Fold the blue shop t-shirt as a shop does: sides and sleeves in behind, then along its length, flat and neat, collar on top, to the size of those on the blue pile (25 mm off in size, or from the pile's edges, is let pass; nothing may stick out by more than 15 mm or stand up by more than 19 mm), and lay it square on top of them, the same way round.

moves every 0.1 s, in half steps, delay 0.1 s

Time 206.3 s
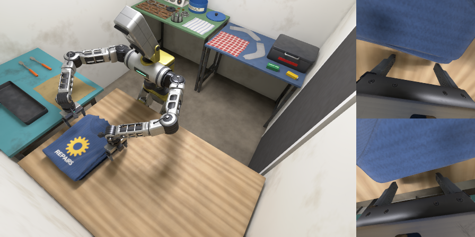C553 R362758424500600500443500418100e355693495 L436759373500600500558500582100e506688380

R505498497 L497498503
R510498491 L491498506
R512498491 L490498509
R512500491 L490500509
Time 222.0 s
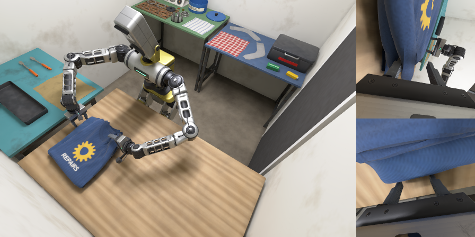C553 R368759422499600500442500418070e356693492 L426744387422538551469407521060e535712385

hold
hold
hold
hold
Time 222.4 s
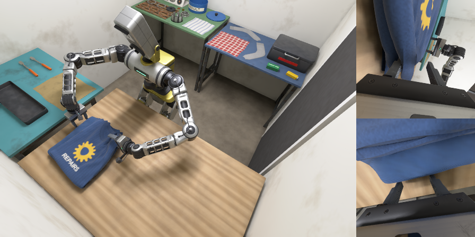C553 R368759422499600500442500418070e356693492 L426744387422538551469407521060e535712385

hold
hold
R495498503 L501498504502502500500
R487494507 L502494501
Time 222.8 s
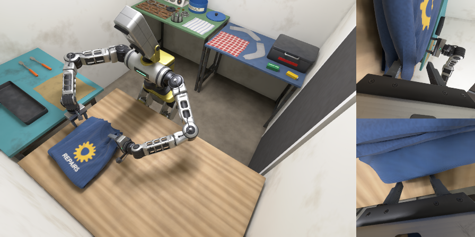C553 R368759423499600500442500418070e356693493 L426744387423538551469407521060e535712384

R484492510 L504492499
R486490510 L507490496502500501500
R490480502498500500500 L516490490
R493468496495500503500 L523494484502500500500
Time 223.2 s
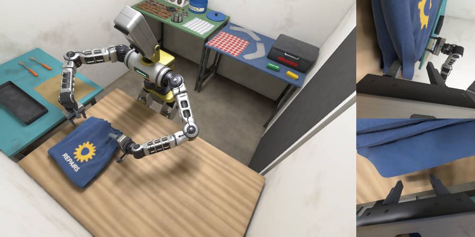C553 R365756424499600500442499418070e355692495 L428742386423537552469407520060e536711385

R494464493495500505500 L526494481
R494464493495500503500 L526492481
R496466493495500503500 L528492479
R496466493495500503500 L526494481
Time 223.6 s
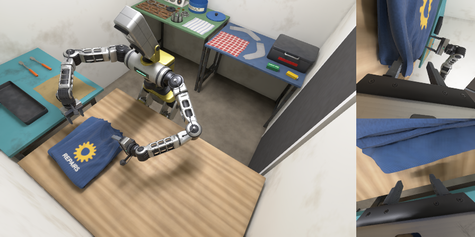C553 R364748423496600495442494418070e355688496 L434740382423537552469407520060e540710386

R494466493495500503500 L526494481
R494464493493500504510 L524492482
R497460488491500506500 L519486485497500497500
R498456484491500506510e502474501 L512482489497500495500
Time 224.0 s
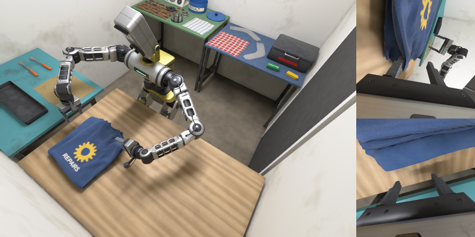C553 R363741421494599491443489419080e355686497 L439739379423537552469407520060e542709386

R500454482491500506500 L508478490497502495500
R500454482491500506510 L508480490496500493500
R500456482490500509500 L508478490494500493500
R500458484490500509500 L508480490495500495500
